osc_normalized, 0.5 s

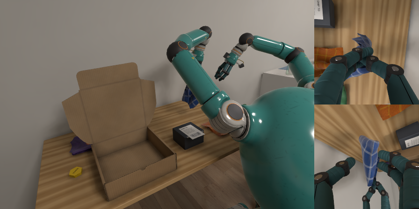R 478 2 1075, 22 55 -81, -94 35 -1, 40, tips 0 -29 146, 12 28 146, -12 28 147. L 518 159 1096, 12 31 -94, 97 15 17, 0, tips 0 -5 141, 12 3 144, -12 -8 147. Base. Camera -398 628 1362, 89 -25 -39, -30 -95 -9

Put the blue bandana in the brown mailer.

[-0.032, 0.174, -0.176, 0.148, -0.075, -0.245, 0.37, 0.000, 0.000, 0.000, 0.000, 0.000, 0.000, 0.000, 0.000, 0.000, 0.000, 0.000, 0.000, 0.000, 0.000, 0.000, 1.00, 0.000, 0.000, 0.000, 0.000, 0.000, 0.000, 0.000, 0.000, 0.000, 0.000, 0.000, 0.000]
